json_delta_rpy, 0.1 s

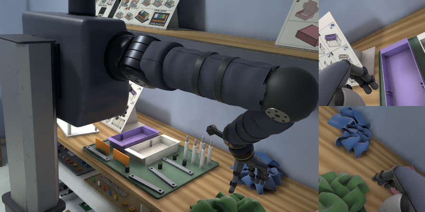R 359 -403 152, 0 0 -100, 98 -19 0, 96, tips 15 -12 123, 21 106 124, 4 106 125, -13 107 122, -28 104 102. L 446 263 164, 1 2 -100, -95 -30 -2, 30, tips 15 -24 124, 23 -69 125, 6 -69 125, -10 -40 66, -21 -39 59. Base. Camera -450 -694 653, 74 60 -31, 65 -76 8

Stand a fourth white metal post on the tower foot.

{"left": {"position": {"x": 9.5, "y": -22.1, "z": 0.1}, "rotation": {"roll": 0.2, "pitch": -0.3, "yaw": -2.6}}}
